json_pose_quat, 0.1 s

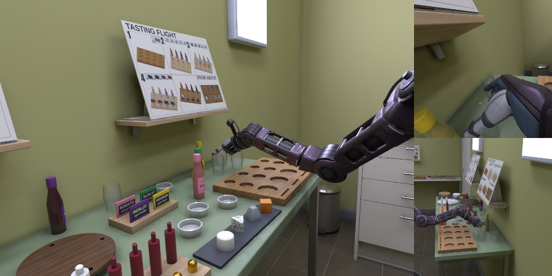R 608 -536 944, 85 -3 -53, -3 -100 0, 56, tips 13 -8 104, 13 85 105, 5 37 62, -8 34 56, -18 33 50. Base. Camera 319 445 1178, 32 -93 -18, -95 -31 -4
{"arm": {"position": [0.608, -0.536, 0.944], "rotation": [0.007, 0.875, -0.014, 0.484], "gripper": 0.056, "thumb": [0.013, -0.008, 0.104], "index": [0.013, 0.085, 0.105], "middle": [0.005, 0.037, 0.062], "ring": [-0.008, 0.034, 0.056], "little": [-0.018, 0.033, 0.050]}, "base": [0.000, 0.000, 0.000]}

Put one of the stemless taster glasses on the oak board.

{"arm": {"position": [0.608, -0.533, 0.923], "rotation": [0.006, 0.875, -0.014, 0.484], "gripper": 0.049, "thumb": [0.013, -0.002, 0.105], "index": [0.013, 0.081, 0.105], "ring": [-0.008, 0.033, 0.055], "little": [-0.018, 0.033, 0.051]}}
